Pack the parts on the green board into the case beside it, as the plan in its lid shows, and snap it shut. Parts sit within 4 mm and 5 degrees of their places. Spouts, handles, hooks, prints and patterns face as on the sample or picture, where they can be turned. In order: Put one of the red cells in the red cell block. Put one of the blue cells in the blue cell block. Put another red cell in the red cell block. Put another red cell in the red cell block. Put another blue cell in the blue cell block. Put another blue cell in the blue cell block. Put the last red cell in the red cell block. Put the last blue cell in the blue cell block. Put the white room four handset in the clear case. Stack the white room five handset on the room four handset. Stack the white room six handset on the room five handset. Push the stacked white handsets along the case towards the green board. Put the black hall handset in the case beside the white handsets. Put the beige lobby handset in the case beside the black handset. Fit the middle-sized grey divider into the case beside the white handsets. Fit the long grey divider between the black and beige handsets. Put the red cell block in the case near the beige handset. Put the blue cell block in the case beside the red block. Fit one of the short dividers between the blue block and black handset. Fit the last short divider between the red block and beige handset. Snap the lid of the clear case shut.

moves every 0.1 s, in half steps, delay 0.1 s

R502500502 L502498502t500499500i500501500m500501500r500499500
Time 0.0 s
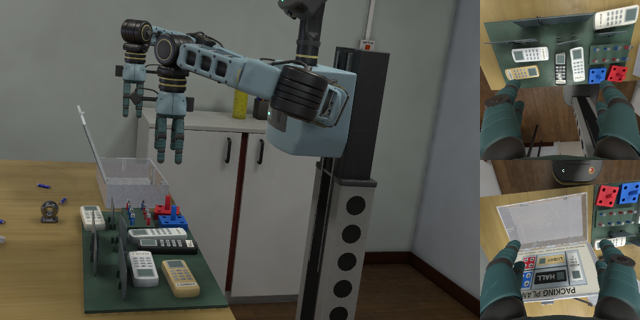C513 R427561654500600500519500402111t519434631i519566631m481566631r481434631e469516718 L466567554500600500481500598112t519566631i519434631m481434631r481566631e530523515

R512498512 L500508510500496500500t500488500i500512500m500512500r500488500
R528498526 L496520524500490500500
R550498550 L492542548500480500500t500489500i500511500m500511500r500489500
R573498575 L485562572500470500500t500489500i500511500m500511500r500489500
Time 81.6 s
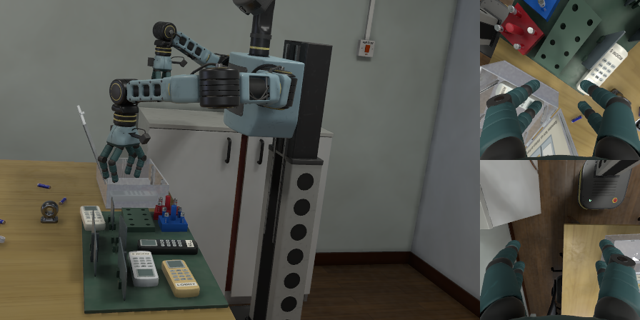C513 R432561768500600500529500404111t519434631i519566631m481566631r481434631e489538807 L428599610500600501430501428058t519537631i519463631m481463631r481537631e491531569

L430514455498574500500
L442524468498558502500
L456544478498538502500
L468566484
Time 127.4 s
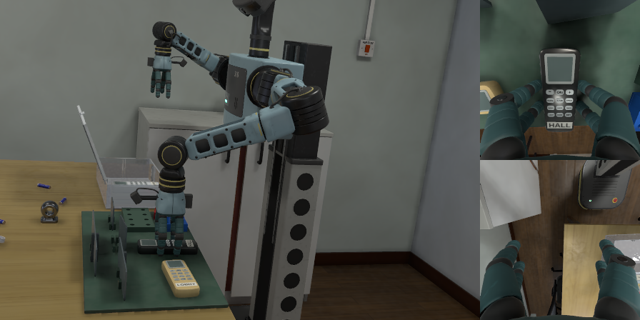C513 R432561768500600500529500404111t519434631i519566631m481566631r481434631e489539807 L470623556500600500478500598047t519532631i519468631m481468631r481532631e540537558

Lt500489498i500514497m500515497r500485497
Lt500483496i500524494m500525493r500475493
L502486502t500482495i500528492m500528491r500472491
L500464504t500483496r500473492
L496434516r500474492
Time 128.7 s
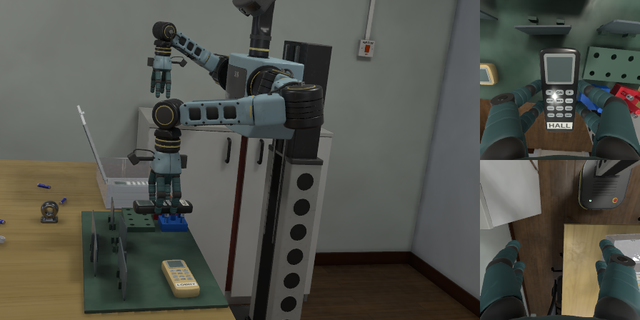C513 R432561768500600500529500404111t519434631i519566631m481566631r481434631e489539807 L462603575500600500456500590044t519529630i519469631m481470631r481530631e534534557

L441496656502424500500e370468507
L439498662500424500500
L441498666500426500500
L439498666502426500500
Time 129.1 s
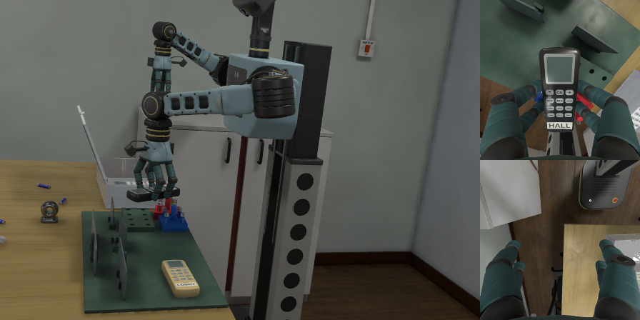C513 R432561768500600500529500404111t519434631i519566631m481566631r481434631e489539807 L453602598500600500424501566044t519529630i519469631m481470631r481530631e513529559

L439498666502426502500
L439500668502428502500
L437500667502428502500e353492597
L437500667502428502500
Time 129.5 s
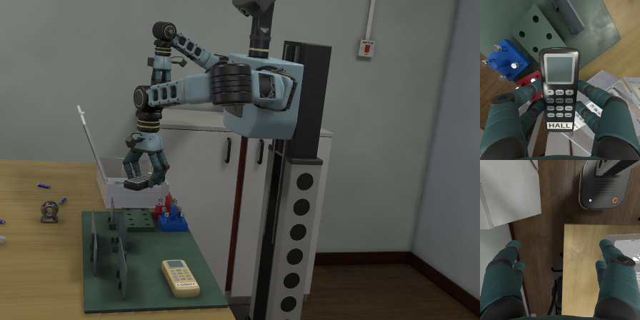C513 R432561768500600500529500404111t519434631i519566631m481566631r481434631e489539807 L443602622500600499405501533044t519529630i519469631m481470631r481530631e489528570

L437498665502426502500
L439498662502428502500
L443498652502432502500
L453498628502442502500
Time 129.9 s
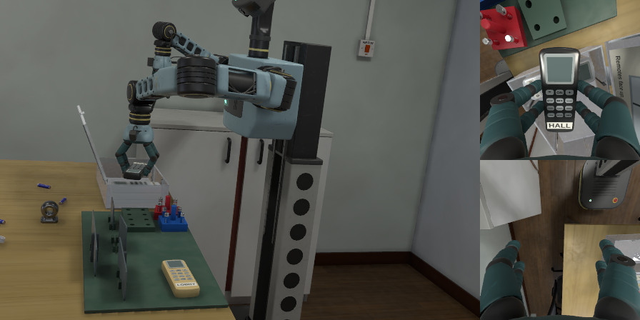C513 R432561768500600500529500404111t519434631i519566631m481566631r481434631e489539807 L433602647501600499400501496044t519529630i519469631m481470631r481530631e472528588

L465500596502452502500
L475506568502464502500
L482516548
L488520532
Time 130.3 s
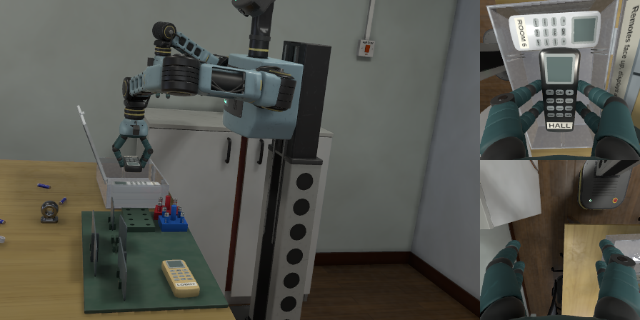C513 R432561768500600500529500404111t519434631i519566631m481566631r481434631e489539807 L428603662501600499404500471044t519529630i519469631m481470631r481530631e465530599

hold
L498508508
hold
hold
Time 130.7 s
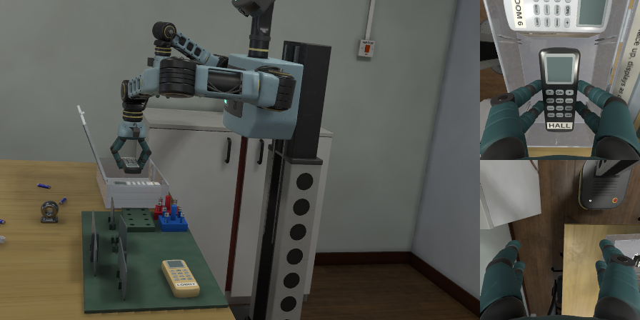C513 R432561768500600500529500404111t519434631i519566631m481566631r481434631e489539807 L426605666500600500405500468044t519529630i519469631m481470631r481530631e464531602

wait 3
L502498498
hold
hold
L502506494502500500500
L504516492
L504534492
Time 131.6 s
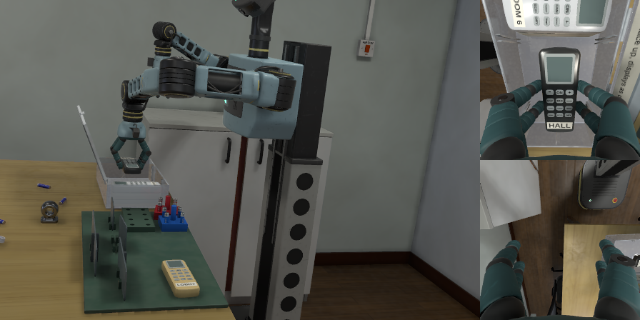C513 R432561768500600500529500404111t519434631i519566631m481566631r481434631e489539807 L426606666500600500405500468044t519529630i519469631m481470631r481530631e464531601

L504550494
L502562496
L502568498
L502564500
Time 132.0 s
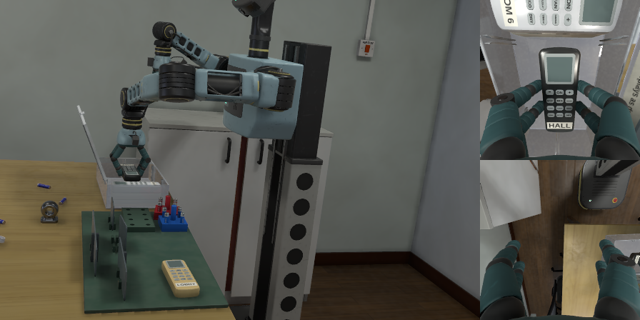C513 R432561768500600500529500404111t519434631i519566631m481566631r481434631e489539807 L426613665500600501405501468044t519529630i519469631m481470631r481530631e464536602

L502558498
L502544498
L502532498
L502520498
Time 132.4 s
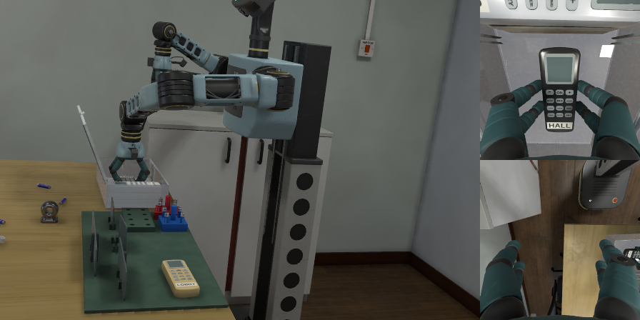C513 R432561768500600500529500404111t519434631i519566631m481566631r481434631e489539807 L426622665500600501405501468044t519529630i519469631m481470631r481530631e464540603

hold
hold
hold
hold
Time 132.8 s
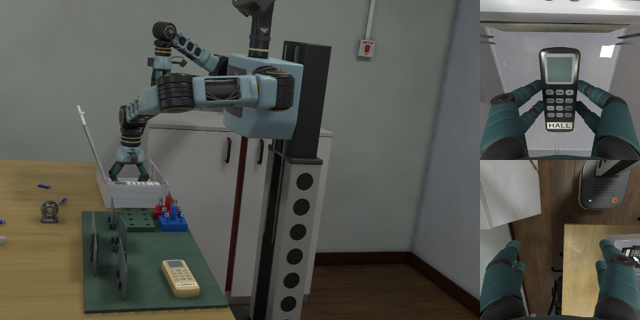C513 R432561768500600500529500404111t519434631i519566631m481566631r481434631e489539807 L426624665500600501405500468044t519530630i519469631m481469631r481530631e464541603

L502500500t500487498i500521495m500521495r500480495
Lt500496500i500507499m500507499r500493499
Lt500501500i500499500m500499500r500501500
L502496498t500503500i500497500m500497500r500503500
L502480498t500505500i500495500m500495500r500505500
L504462498t500517500i500483500m500483500r500517500
L504458500500492500500t500527500i500473500m500473500r500527500
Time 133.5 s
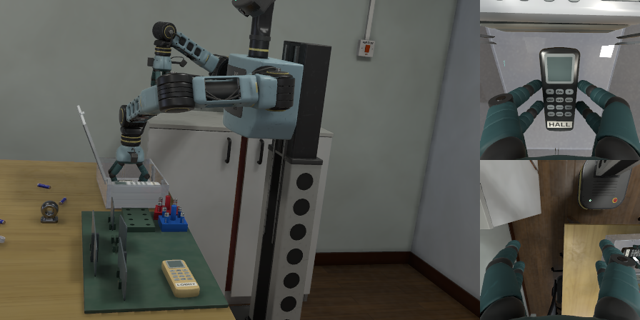C513 R432561768500600500529500404111t519434631i519566631m481566631r481434631e489539807 L426622665500600501405500468059t519538631i519462631m481463631r481537631e464540603

L506466502500480500500t500524500i500475500m500475500r500525500e502476494
L508478502500458500500m500484499e498482502
L508486502500436500500i500493499
L508492502500418500500
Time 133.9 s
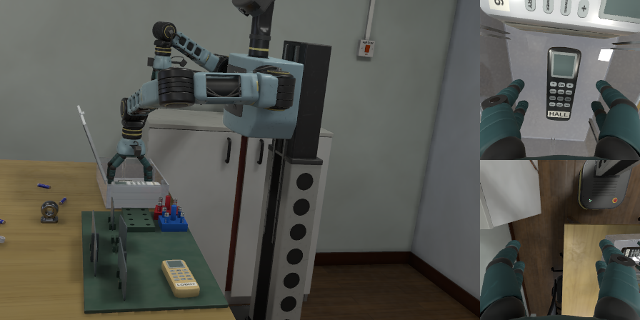C513 R432561768500600500529500404111t519434631i519566631m481566631r481434631e489539807 L427617665500600501412500453107t519561631i519438631m481439631r481561631e464536602

L506494500500408500500
L502496498500404500500
L500498498500402500500
L500498498500402500500
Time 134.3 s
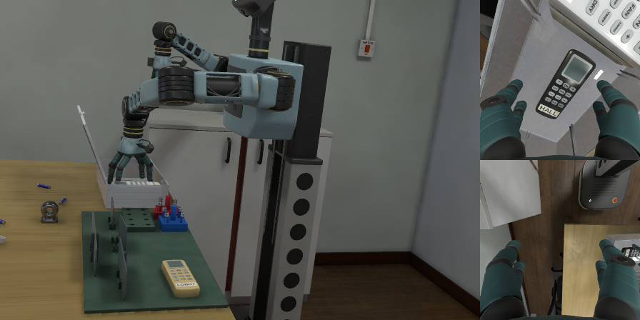C513 R432561768500600500529500404111t519434631i519566631m481566631r481434631e489539807 L427617665499600500444500417108t519562631i519438631m481438631r481562631e464536602

L500500498500400500500
L498500498500400500500
L498500498500402500500
L498500498500408500500
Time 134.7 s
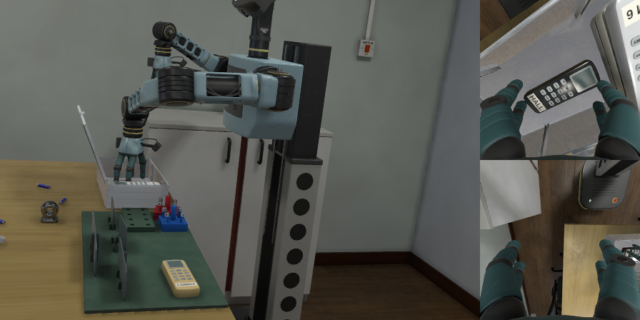C513 R432561768500600500529500404111t519434631i519566631m481566631r481434631e489539807 L427617665499600500493500400108t519562631i519438631m481438631r481562631e464536603

Re500500500 L500502500500418500500e494456522
L502506500500440500500e492428536
L500508498500462500500e492416546
L500508496e496440536
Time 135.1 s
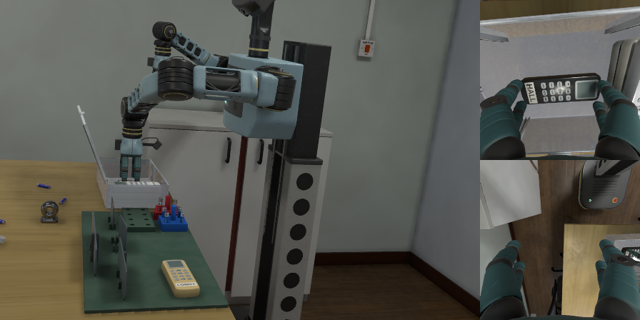C513 R432561768500600500529500404111t519434631i519566631m481566631r481434631e489539807 L427618665500600500529500404108t519562631i519438631m481438631r481562631e463529607

L498504494e498468522
Le500486510
hold
hold
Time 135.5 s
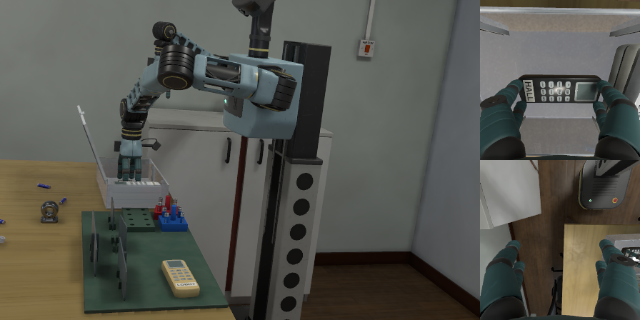C513 R432561768500600500529500404111t519434631i519566631m481566631r481434631e488540807 L426619665500600500532500405108t519562631i519438631m481438631r481562631e462525609

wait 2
L502500500
L502502500
hold
L502504498
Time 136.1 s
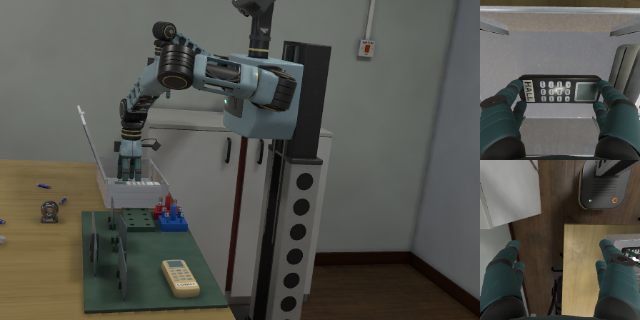C513 R432561768500600500529500404111t519434631i519566631m481566631r481434631e488540807 L426619665500600500532500405108t519562631i519438631m481438631r481562631e462525610

L494504496
L484504494
L476504492
L474504490
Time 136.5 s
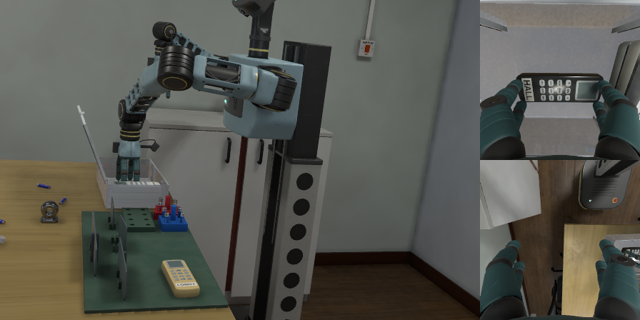C513 R432561768500600500529500404111t519434631i519566631m481566631r481434631e488540807 L424619664500600500532500405108t519562631i519437631m481438631r481562631e462526610

L472504490
L470504488i500501501
L470504488
L472502488500502502500
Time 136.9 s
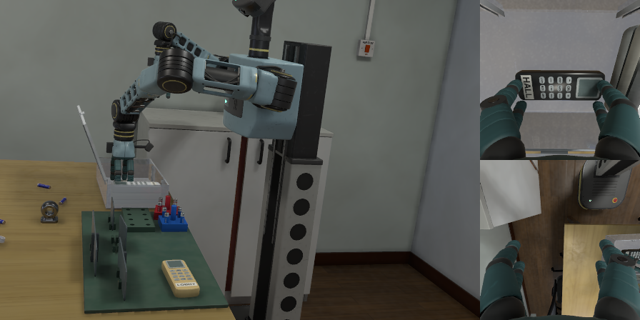C513 R432561768500600500529500404111t519434631i519566631m481566631r481434631e488540807 L420620663500600500532500405108t519562631i519437631m481438631r481562631e462528611

L480502492
L488502494t500500501
hold
Li500502500
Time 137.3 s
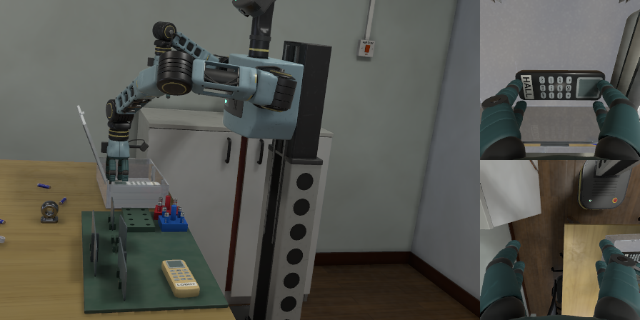C513 R432561768500600500529500404111t519434631i519566631m481566631r481434631e488540807 L417620662500600500531500405108t519562631i519438631m481438631r481562631e462529611

hold
Lt499500500
hold
L494502496
L488502494
L488502494
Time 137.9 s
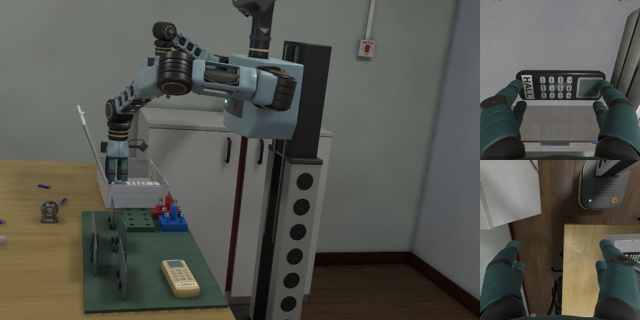C513 R432561768500600500529500404111t519434631i519566631m481566631r481434631e488540807 L416620662500600500531500405108t518563631i519438631m481438631r481562631e461529611

Lt500499500
hold
Lt500498500
Li500500501
hold
L502498498t500493500i500507501m500506500r500494500
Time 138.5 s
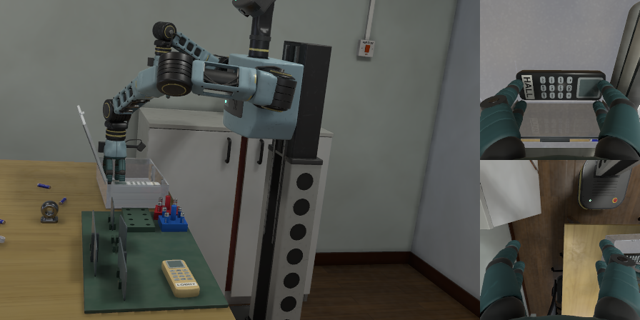C513 R432561768500600500529500404111t519434631i519566631m481566631r481434631e488540807 L415620662500600500531500405108t519562631i519438631m481438631r481562631e461529611

L502496498t500487500i500512500m500512500r500488500
L502490498t500487500m500512500
L502470498t500488500i500511500m500511500r500489500
L502446498t500487500i500511500m500512500r500489500
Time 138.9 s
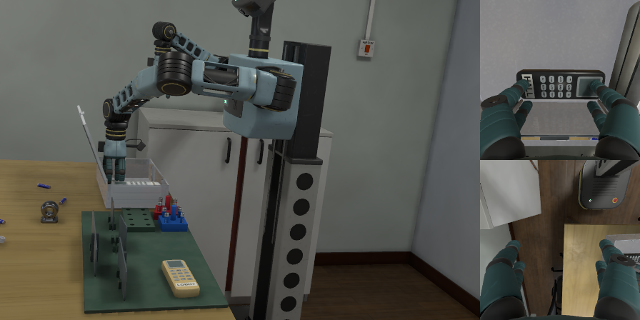C513 R432561768500600500529500404111t519434631i519566631m481566631r481434631e488540807 L415618661499600500531500405083t519548631i519449631m481450631r481550631e462528611

L502422498t500489500i500511500m500512500r500489500
L504410496t500495500i500511500m500510500r500490500
L512422484500504500500t500497500i500504500m500505500r500496500
L524444466500510500500i500504500m500503500r500497500
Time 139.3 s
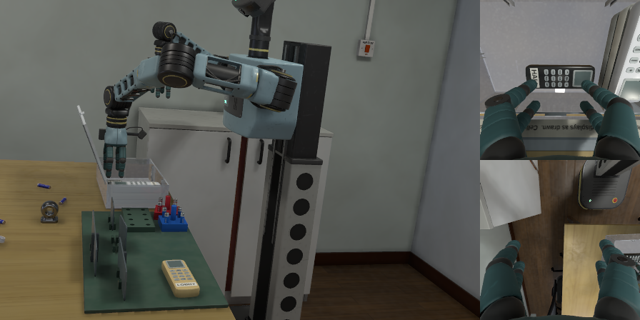C513 R432561768500600500529500404111t519434631i519566631m481566631r481434631e488540807 L415607661499600500531500405062t519538631i519460631m481462631r481539631e463522608

L545468436500522498500t500493499i500509499m500509499r500491499
L563484409500532498500t500499500i500502500m500501500r500498500
L579494383500540498500
L593498367500546500500i500498500
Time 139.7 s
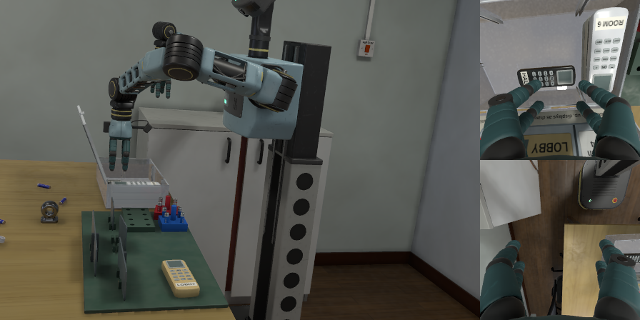C513 R432561768500600500529500404111t519434631i519566631m481566631r481434631e488540807 L422603650499600500518500402055t519536631i519464631m481465631r481535631e469517596

L599500357500550500500
L603500353500552498500t500501500
L603500353500554498500
L603500353498554498500e641528383
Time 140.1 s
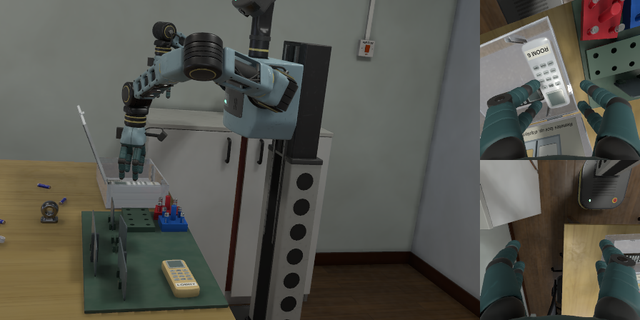C513 R432561768500600500529500404111t519434631i519566631m481566631r481434631e488540807 L437602628499600501492501400057t519537631i519463631m481463631r481537631e485515576

L601502351498554498500e655556391
L599502349498554498500e673572403
L593502343498554498500e677572427
L587502339498554498500e674572451
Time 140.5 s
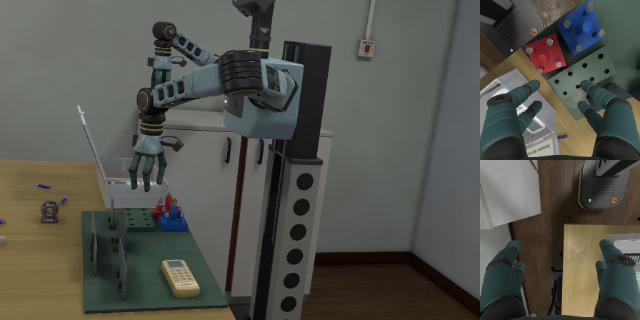C513 R432561768500600500529500404111t519434631i519566631m481566631r481434631e488540807 L451602605499600501464501407058t519537631i519463631m481463631r481537631e510524561

L579502337498554498500e664566473
L573502333498552498500
L565502331496552498500
L559502326496552498500
